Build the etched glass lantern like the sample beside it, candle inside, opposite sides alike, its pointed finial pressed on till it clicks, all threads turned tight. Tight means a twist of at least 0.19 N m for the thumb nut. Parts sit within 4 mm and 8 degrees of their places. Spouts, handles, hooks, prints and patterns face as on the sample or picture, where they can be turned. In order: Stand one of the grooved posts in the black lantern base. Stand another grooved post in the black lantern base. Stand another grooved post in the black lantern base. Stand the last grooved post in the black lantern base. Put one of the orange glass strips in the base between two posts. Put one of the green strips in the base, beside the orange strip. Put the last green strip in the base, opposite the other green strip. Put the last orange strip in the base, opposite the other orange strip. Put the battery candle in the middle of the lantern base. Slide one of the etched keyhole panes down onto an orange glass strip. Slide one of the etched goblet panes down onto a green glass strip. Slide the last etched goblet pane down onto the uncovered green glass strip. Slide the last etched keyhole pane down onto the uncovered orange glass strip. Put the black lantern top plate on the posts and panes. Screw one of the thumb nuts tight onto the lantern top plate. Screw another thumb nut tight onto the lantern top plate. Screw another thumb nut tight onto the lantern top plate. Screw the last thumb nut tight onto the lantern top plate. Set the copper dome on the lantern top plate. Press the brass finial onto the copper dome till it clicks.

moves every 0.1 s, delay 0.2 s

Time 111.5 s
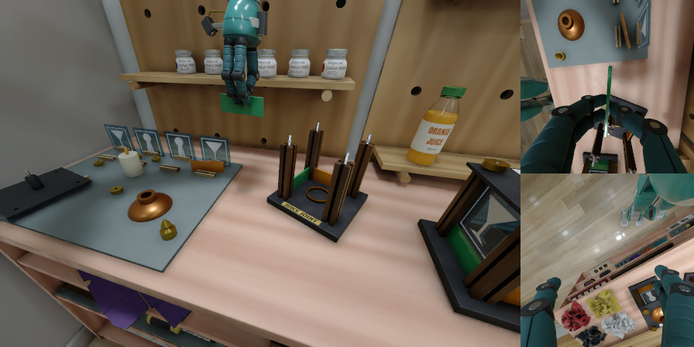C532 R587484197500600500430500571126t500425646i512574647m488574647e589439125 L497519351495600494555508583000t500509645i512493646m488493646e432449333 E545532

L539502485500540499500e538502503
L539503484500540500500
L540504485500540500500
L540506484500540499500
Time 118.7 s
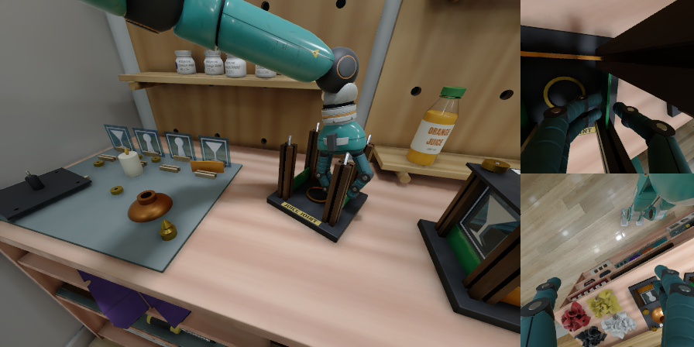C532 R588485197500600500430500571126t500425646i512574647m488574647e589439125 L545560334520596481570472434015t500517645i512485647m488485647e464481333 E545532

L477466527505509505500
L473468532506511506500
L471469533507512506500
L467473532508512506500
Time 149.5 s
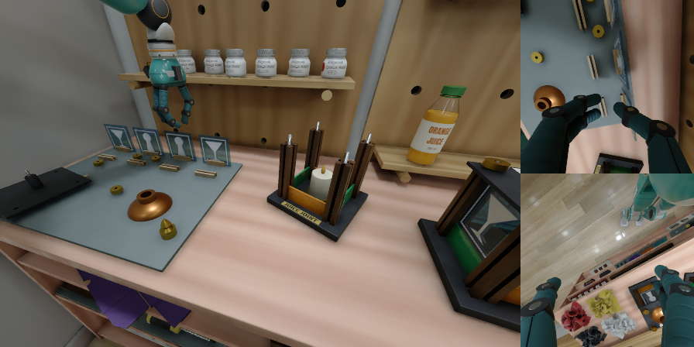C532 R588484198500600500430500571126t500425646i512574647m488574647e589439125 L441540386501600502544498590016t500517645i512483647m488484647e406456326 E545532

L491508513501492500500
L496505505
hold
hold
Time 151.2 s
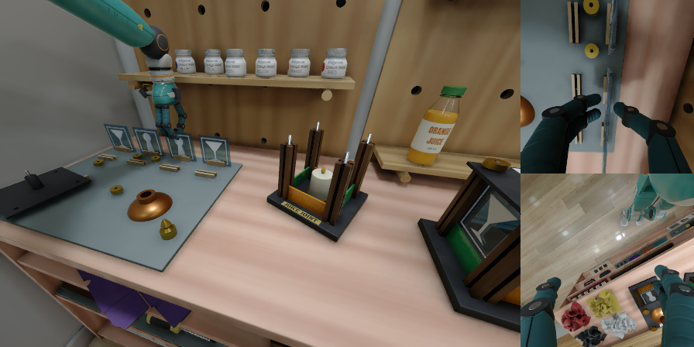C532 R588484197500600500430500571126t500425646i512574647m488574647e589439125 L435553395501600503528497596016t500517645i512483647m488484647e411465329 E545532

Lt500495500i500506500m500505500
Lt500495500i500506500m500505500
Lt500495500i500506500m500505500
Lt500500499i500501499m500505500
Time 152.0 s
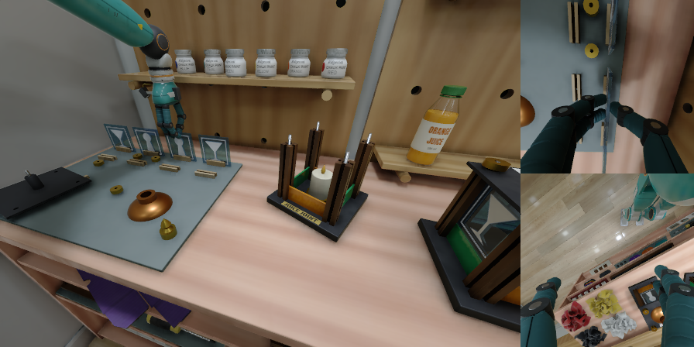C532 R588484198500600500430500571126t500425646i512574647m488574647e589439125 L435553395501600503528497596001t500510645i512493647m488493647e411465329 E545532

L500499500
L500493500
L500485501m500511495
L500472501
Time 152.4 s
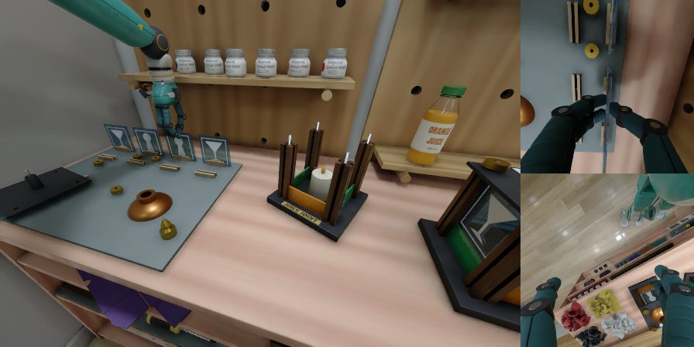C532 R588484198500600500430500571126t500425646i512574647m488574647e589439125 L435553395501600503528497596000t500509645i512493647m488493646e411464329 E545532

L500461499
L503453496500501500500
L507450493
L515453486499502500500
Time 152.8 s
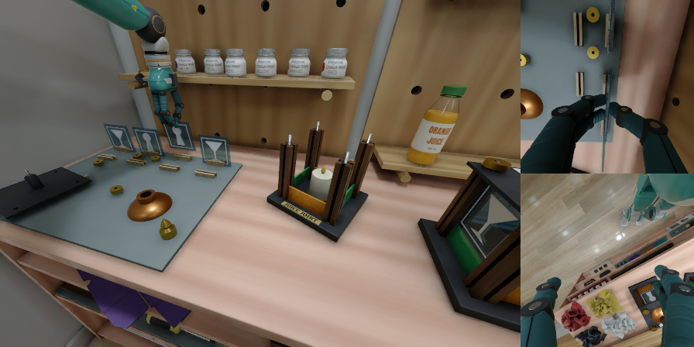C532 R590484198500600500429500571126t500425646i512574647m488574647e592439125 L437540395501600503528497596000t500509645i512493647m488493646e410458326 E545532

L522459478499503500500
L528468470499504501500
L532475466499505501500
L535482465499505500500
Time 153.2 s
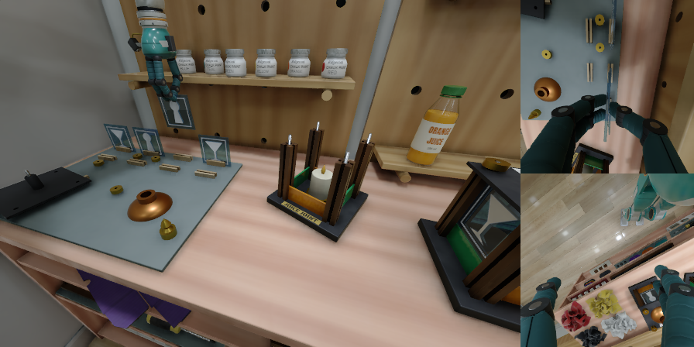C532 R588484198500600499430500571126t500425646i512574647m488574647e589439125 L442521388501600503531497595000t500509645i512493647m488493646e403450322 E545532

L537484466498505500500
L540485467498506500500
L542487469499506500500e512496507
L544488472499506500500
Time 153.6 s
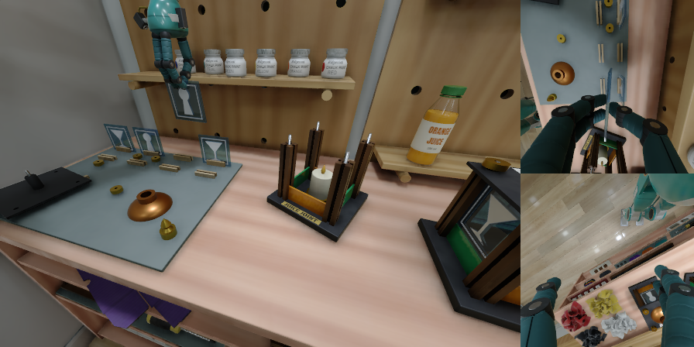C532 R588484198500600499430500571126t500425646i512574647m488574647e589439125 L457513373500600501539499592000t500509645i512493647m488493646e403448322 E545532

L545488474498505500500
L547493476498506501500
L548492480499506501500
L550493483499506500500
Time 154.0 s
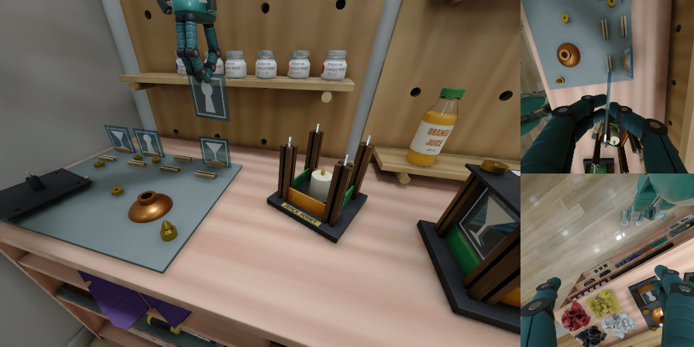C532 R588485198500600499430500571126t500425646i512574647m488574647e589439125 L476509361499600500546500589000t500509645i512493647m488493646e413449327 E545532

L551495485499506500500e542502514
L552497488499506500500
L552499492499505500500
L553500495499505500500
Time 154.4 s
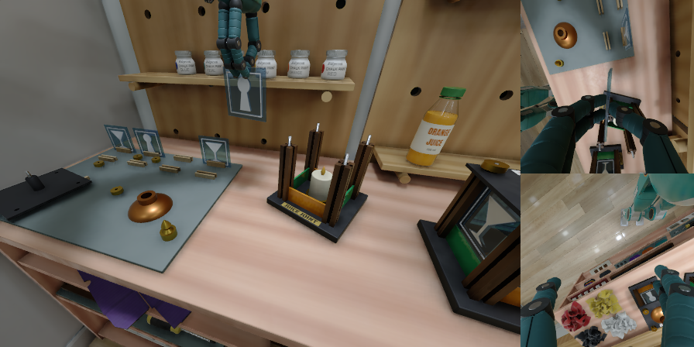C532 R587485197500600499430500571126t500425646i512574647m488574647e589440125 L498506354498600499554502584000t500509645i512493647m488493646e431450333 E545532

L553502498499506501500
L553504501500506501500
L553505503500505500500
L552505505500505500500
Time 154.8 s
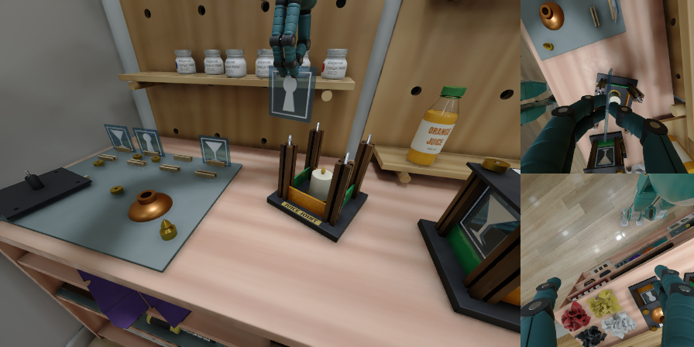C532 R588484197500600500430500571126t500425646i512574647m488574647e589439125 L521506352497600497561504579000t500509645i512493647m488493646e454453335 E545532

L548506506500505500500
L538507505500504500500
L526509503
L513510502501501499500
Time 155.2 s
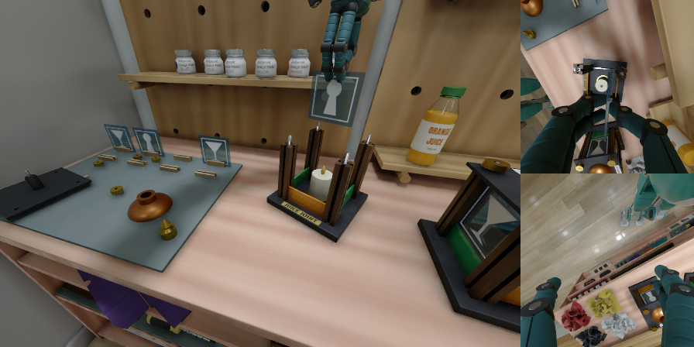C532 R588484197500600499430500571126t500425646i512574647m488574647e589439125 L542508354496600496567505574000t500509645i512493647m488493646e477456329 E545532

L504510501
L500507501
L500503501500500500500
hold
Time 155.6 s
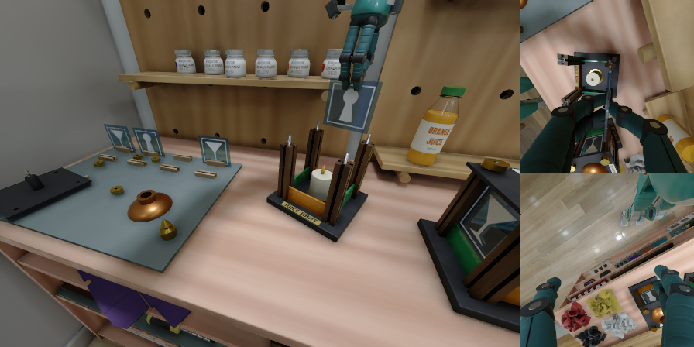C532 R587484198500600500430500571126t500425646i512574647m488574647e589439125 L547513354496600497568505573000t500509645i512493647m488493646e480458328 E545532

hold
hold
L498501500500499501500
L497503499499499501500
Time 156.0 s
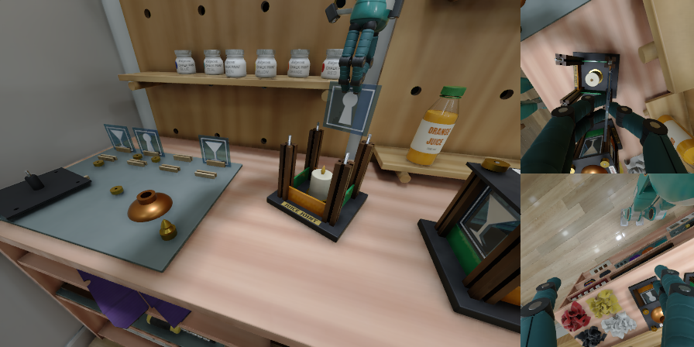C532 R588484198500600500430500571126t500425646i512574647m488574647e589439125 L547513355496600497568505573000t500509645i512493647m488493646e481458328 E545532

L498505499499499501500
L499504500
hold
hold
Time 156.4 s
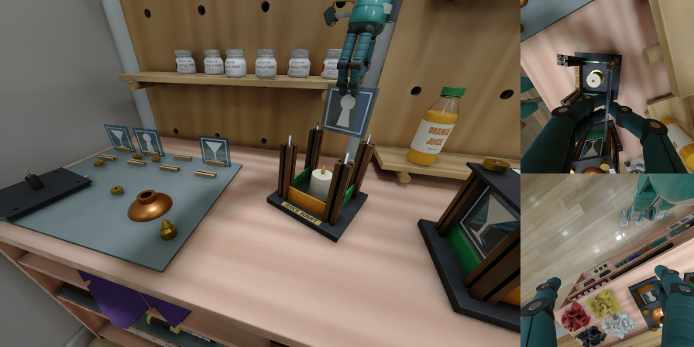C532 R588484198500600500430500571126t500425646i512574647m488574647e589439125 L546515354495600496567507574000t500509645i512493647m488493646e481459328 E545532

L500500500
hold
hold
hold
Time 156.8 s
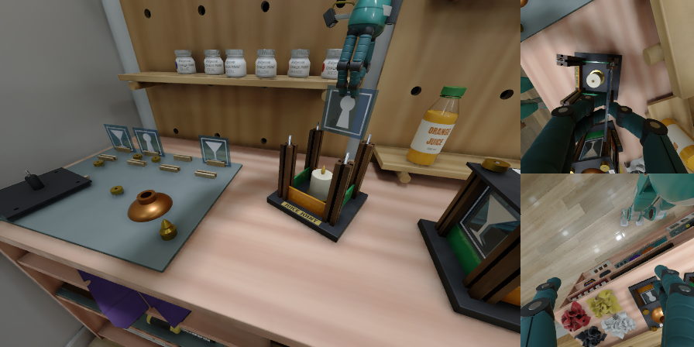C532 R588484197500600500430500571126t500425646i512574647m488574647e589439125 L546515354495600496567507574000t500509645i512493647m488493646e481459328 E545532

L500501500
L500502499
L500504499
L499504500t500486493m500512494
L499505501
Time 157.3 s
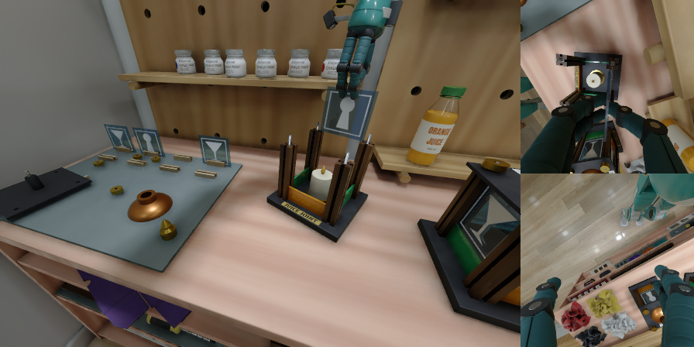C532 R588484197500600500430500571126t500425646i512574647m488574647e589439125 L546516354495600496567506574000t500509645i512493647m488493646e481460328 E545532

L500505500
hold
hold
hold
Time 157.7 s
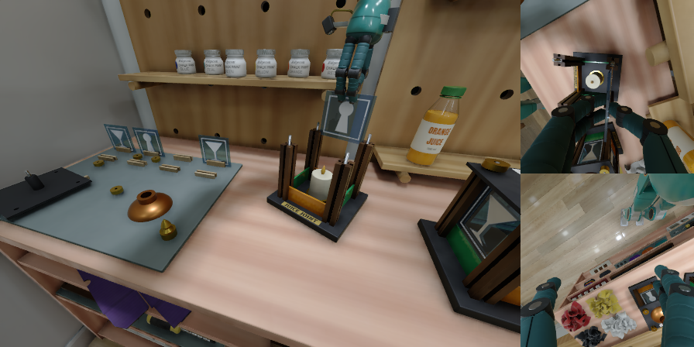C532 R588484198500600500430500571126t500425646i512574647m488574647e589439125 L546518354495600496567507574000t500509645i512493647m488493646e481461328 E545532

L500506500t500488494i500511495m500510495
L499513500t500489495i500510496
L499522500t500490496i500509497m500508496
L500527501t500491496i500508497
L500531500
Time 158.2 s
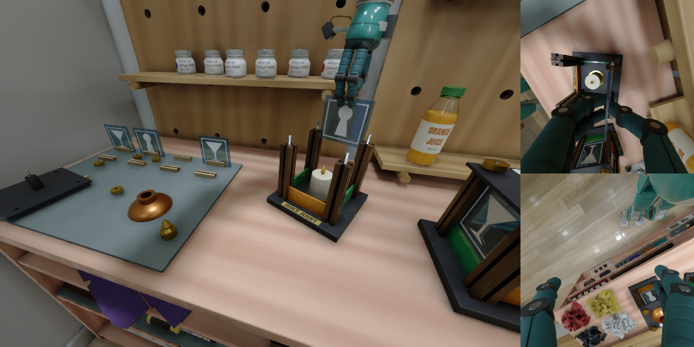C532 R588485198500600500430500571126t500425646i512574647m488574647e589439125 L546522354495600496567507574000t500509645i512493647m488493646e480463328 E545532

L500530500t500491497m500507497
L500528499t500492497i500507497
L500523500
L500517500
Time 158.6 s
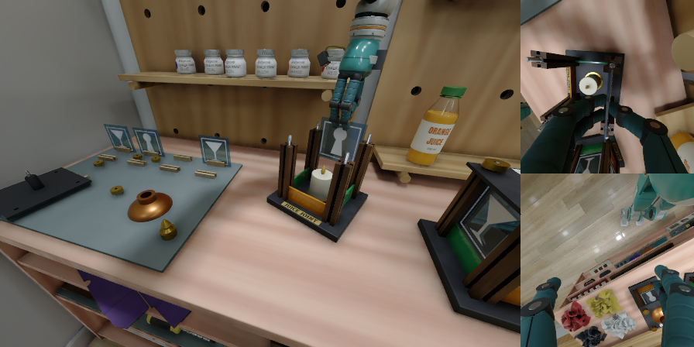C532 R588484198500600500430500571126t500425646i512574647m488574647e589439125 L546535354495600496567507574000t500509645i512493647m488492646e481470328 E545532

L500510500
L500505500
hold
hold
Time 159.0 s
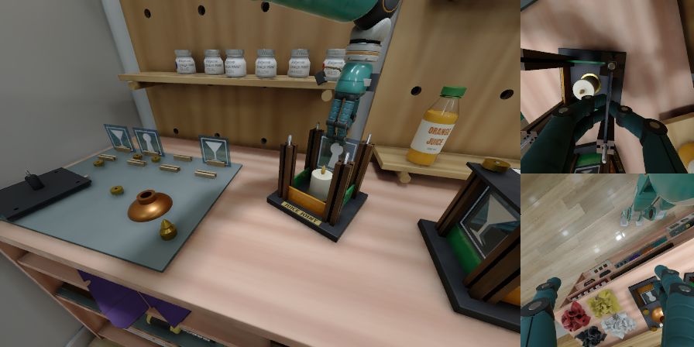C532 R588484197500600500430500571126t500425646i512574647m488574647e589439125 L546541355495600496567507574000t500509645i512493647m488492646e481473328 E545532

Lt500496499i500503499m500503499
Lt500501500i500501500m500501500
Lt500502500i500499500m500499500
Lt500503500i500497500m500497500
Lt500503500i500496500m500496500
L500500500t500506500i500491500m500493500
Li500493500
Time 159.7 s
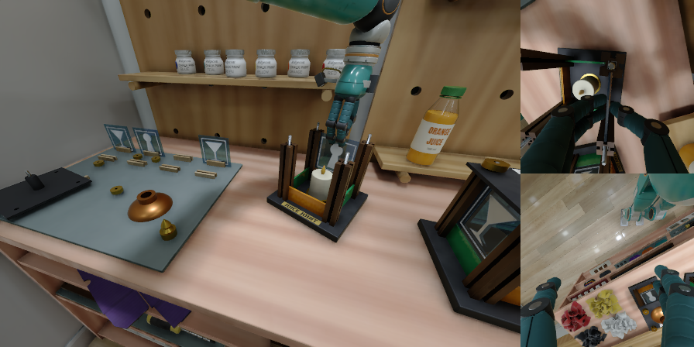C532 R588485198500600499430500571126t500425646i512574647m488574647e589439125 L546541355495600496567507574004t500512646i512491647m488490647e481473328 E545532

hold
hold
Li500500499m500499500
hold
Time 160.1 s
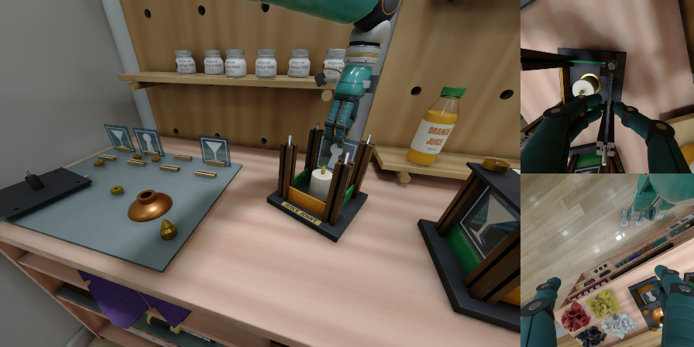C532 R588484197500600500430500571126t500425646i512574647m488574647e589439125 L546541355495600496567506574016t500517646i512484647m488484647e481473328 E545532

hold
hold
hold
L500493500
L499485499
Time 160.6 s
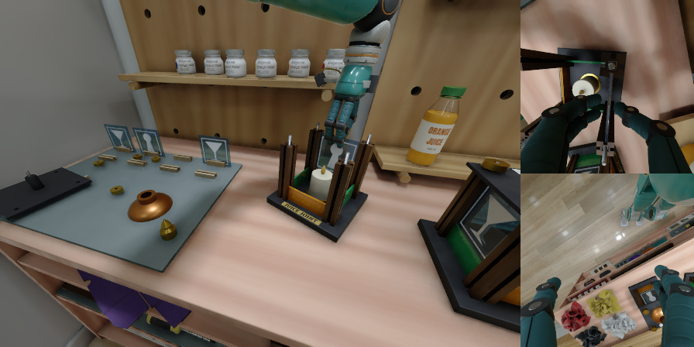C532 R588484197500600500430500571126t500425646i512574647m488574647e589439125 L546541355495600496567506574017t500518646i512484646m488484647e481473328 E545532

L492473498500499500500
L482467496500498500500
L467471493500496499500
L453482490500494499500e444481517
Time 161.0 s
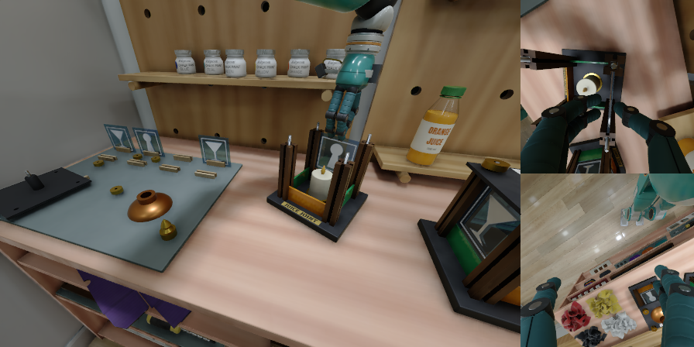C532 R588485197500600500430500571126t500425646i512574647m488574647e589439125 L544533354495600496566506575017t500518646i512484646m488484647e475467330 E545532

L445491491501493500500
L445494493501493500500
L445498498500492499500
L445501503500492499500
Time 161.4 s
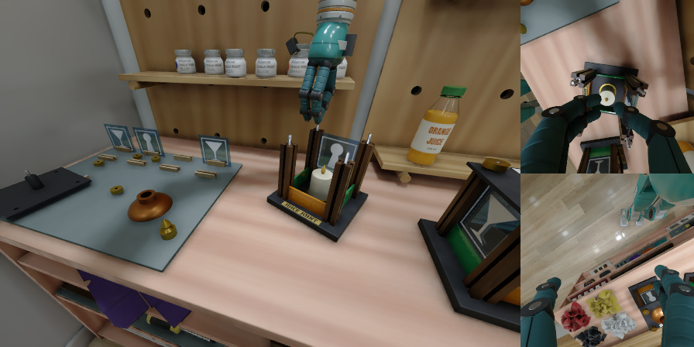C532 R588484198500600500430500571126t500425646i512574647m488574647e589439125 L524526350496600498559504580017t500518646i512484646m488484647e451460336 E545532

L445504510501492499500
L448506516501492499500
L451510522501492500500
L454513527501492500500
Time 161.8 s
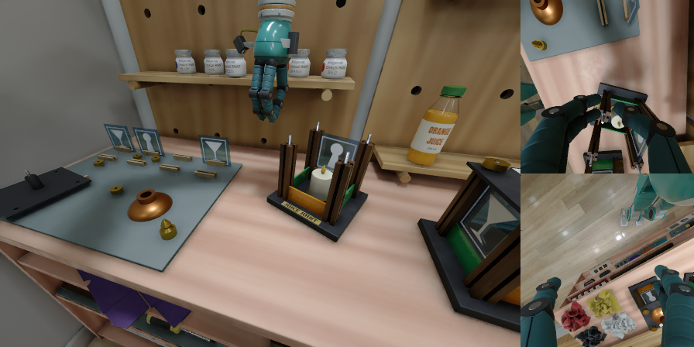C532 R588484198500600500430500571126t500425646i512574647m488574647e589439125 L501526353499600499550501587017t500518646i512484646m488484647e428457334 E545532

L458516532501492499500
L461517535501493499500
L465519538501494500500
L469520540502494500500
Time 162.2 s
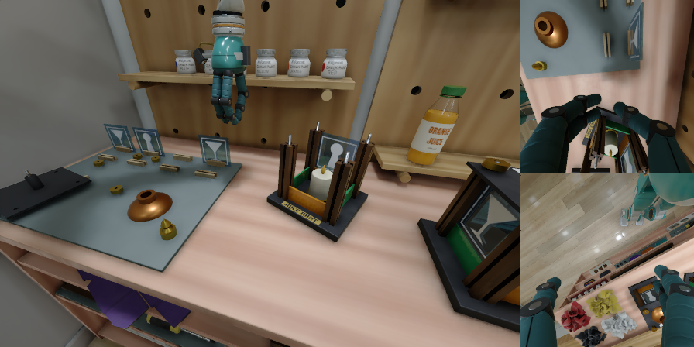C532 R588484198500600500430500571126t500425646i512574647m488574647e589439125 L482532365500600500539500592017t500518646i512484646m488484647e417457331 E545532

L473520539502494500500e503507502
L477518535502494499500
L484515525
L491512513501498500500
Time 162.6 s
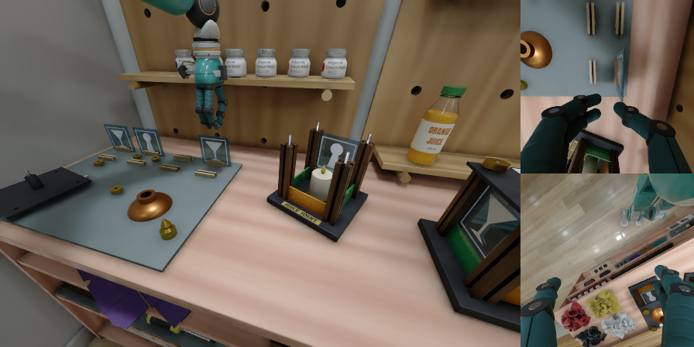C532 R588484198500600500430500571126t500425646i512574647m488574647e589439125 L470540379500600502532498595017t500518646i512484646m488484647e416460331 E545532

L497507505
hold
L500500500
hold
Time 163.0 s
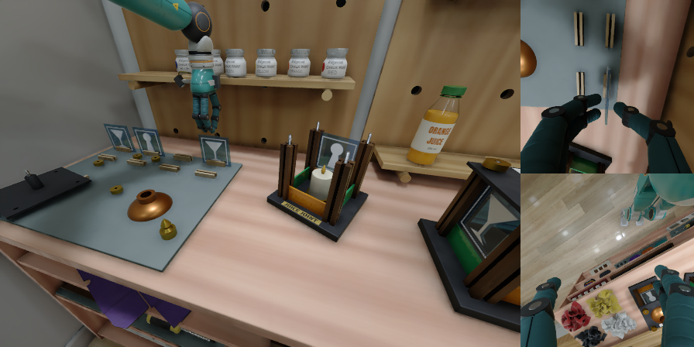C532 R588484197500600500430500571126t500425646i512574647m488574647e589439125 L465545387501600503528497596017t500518646i512484646m488484647e418463332 E545532

hold
L500504500
L500509500
L499515500
L499516501
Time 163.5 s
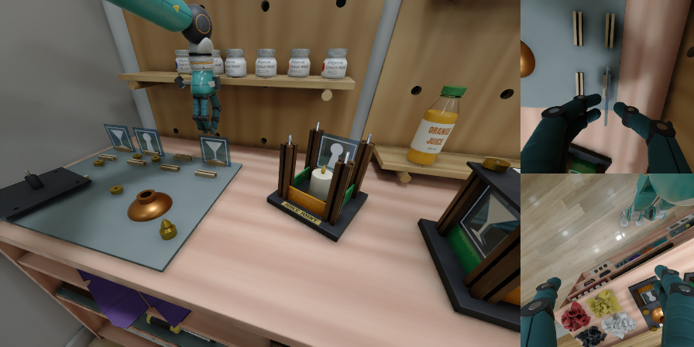C532 R588484197500600500430500571126t500425646i512574647m488574647e589439125 L465546387501600503528497596017t500518646i512484646m488484647e418463332 E545532

L500514500
L500511500
L500507500
hold
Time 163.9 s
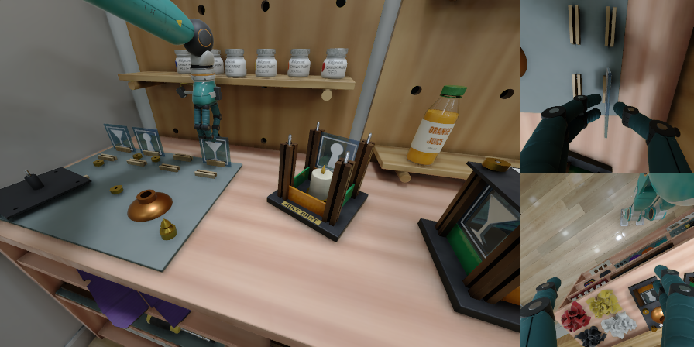C532 R588484197500600500430500571126t500425646i512574647m488574647e589439125 L465552387501600503528497596017t500518646i512484646m488484647e420466332 E545532

hold
Lt500495500i500503500m500504500
Lt500494500i500504500m500505500
Lt500494500i500504500m500505500
Lt500494500i500504500m500505500
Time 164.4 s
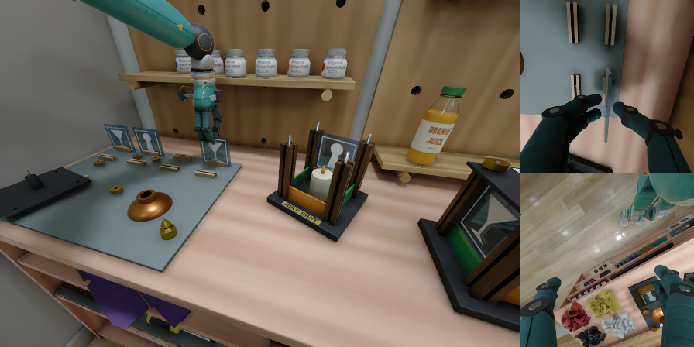C532 R588484198500600500430500571126t500425646i512574647m488574647e589439125 L465553387501600503528497596013t500515646i512485646m488485647e420467333 E545532

Lt500494500i500504500m500505500
Lt500494500i500504500m500505500
Lt500499499i500504500m500501499
Lt500496498i500502499m500504498
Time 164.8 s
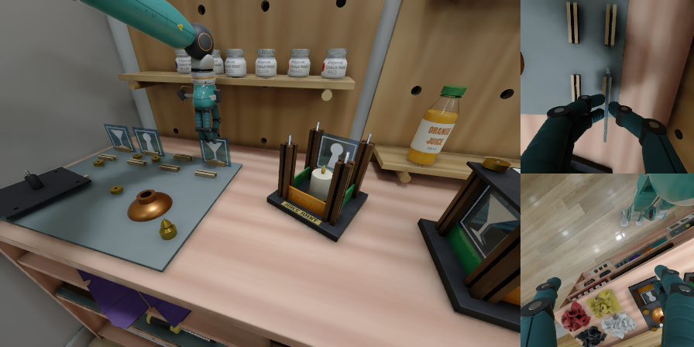C532 R588484197500600500430500571126t500425646i512574647m488574647e589439125 L465553387501600503528497596001t500509647i512490647m488490647e420467332 E545532

L500500500t500490495i500506497m500508496
Lt500484492i500510495m500512495
Lt500483491i500511495m500513494
hold
hold
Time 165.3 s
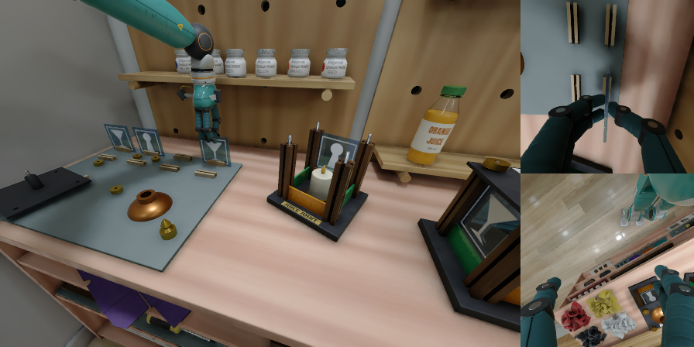C532 R588484198500600500430500571126t500425646i512574647m488574647e589439125 L465553387501600503528497596000t500507645i512491646m488491646e420467332 E545532

L500494500
L501486499500501500500i500511495
L506477492499506500500
L512471482499511500500
L516467474499516500500
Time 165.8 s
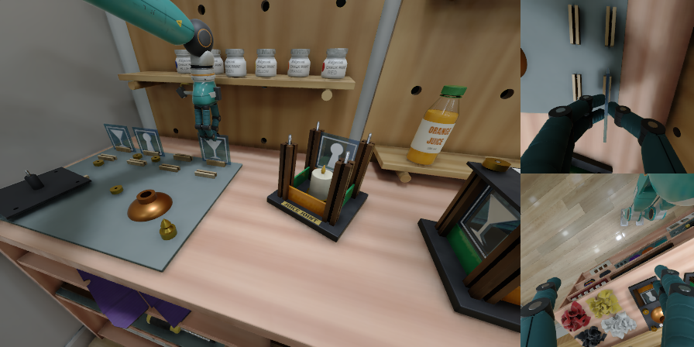C532 R590484198500600500429500571126t500425646i512574647m488574647e592439125 L468549386501600503529497596000t500507645i512491646m488491646e421464331 E545532

L520465469499520500500
L522464468499522501500
L522464468499522501500
L525466468498522501500
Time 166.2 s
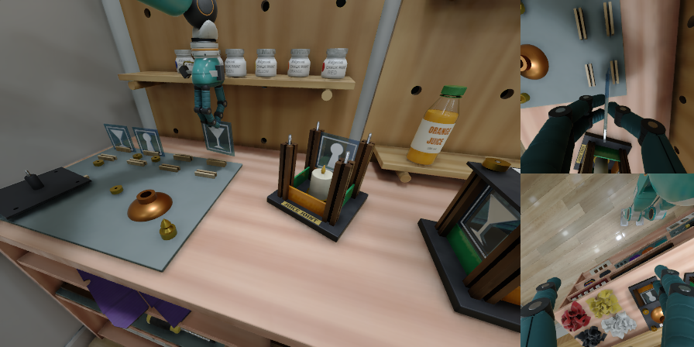C532 R588484197500600500430500571126t500425646i512574647m488574647e589439125 L473535375501600502553498585000t500507645i512491646m488491646e415457330 E545532

L527468468498523501500
L530470469499525501500e513491503
L532471470499526501500e516491504
L534474472499526501500
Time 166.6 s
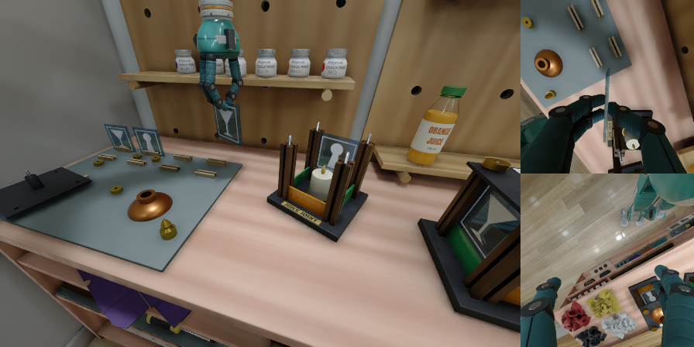C532 R588484198500600499430500571126t500425646i512574647m488574647e589439125 L484521361499600501578500563000t500507645i512491646m488491646e418453330 E545532

L534478473498526501500
L536480476499526500500
L538484478499526501500
L539488480500526501500
